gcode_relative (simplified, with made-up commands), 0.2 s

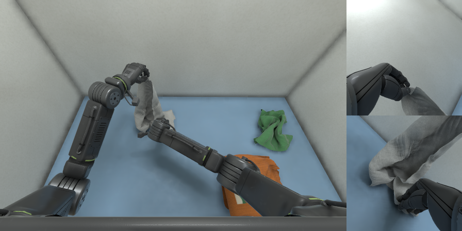R 511 68 826, 3 0 -100, 100 1 3, 0, tips 11 34 106, 18 44 106, 2 42 107, -11 38 102, -23 40 91. L 602 109 1092, 58 -28 -76, -69 32 -65, 0, tips 13 -35 103, 18 -47 105, 4 -47 104, -11 -42 102, -23 -44 92. Base. Head 0 54. Camera 127 1 1498, 58 0 -82, 0 -100 0

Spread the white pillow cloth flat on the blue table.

T1 G91 G1 X-4.5 Y-8.5 Z15.4 A0.0 B-1.7 C1.0 S0.0
